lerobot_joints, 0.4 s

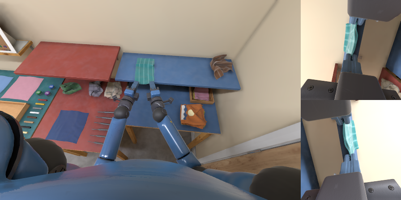R joints -35 0 99 -52 -24 -39, 584 51 1137, 96 28 -10, 10 3 99, 3. L joints -6 -12 111 14 -15 -103, 576 147 1135, 98 -17 -10, -10 1 -99, 3. Torso joints 844. Base. Camera 98 7 1755, 51 6 -86, 11 -99 0
{"right_j1.pos": -35.1, "right_j2.pos": -0.1, "right_j3.pos": 99.4, "right_j4.pos": -51.6, "right_j5.pos": -24.2, "right_j6.pos": -39.1, "right_grip.pos": 3, "left_j1.pos": -6.3, "left_j2.pos": -12.1, "left_j3.pos": 111.1, "left_j4.pos": 13.5, "left_j5.pos": -15.4, "left_j6.pos": -103.1, "left_grip.pos": 3, "t1.pos": 844.3, "forward.pos": 0.0, "left.pos": 0.0, "turn_left.pos": 0.0}

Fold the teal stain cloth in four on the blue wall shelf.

{"right_j1.pos": -35.2, "right_j2.pos": -0.5, "right_j3.pos": 100.5, "right_j4.pos": -49.3, "right_j5.pos": -25.3, "right_j6.pos": -41.3, "right_grip.pos": 0, "left_j1.pos": -6.5, "left_j2.pos": -12.4, "left_j3.pos": 112.0, "left_j4.pos": 11.9, "left_j5.pos": -16.6, "left_j6.pos": -101.3, "left_grip.pos": 0, "t1.pos": 844.4, "forward.pos": -0.1, "left.pos": 0.0, "turn_left.pos": 0.0}
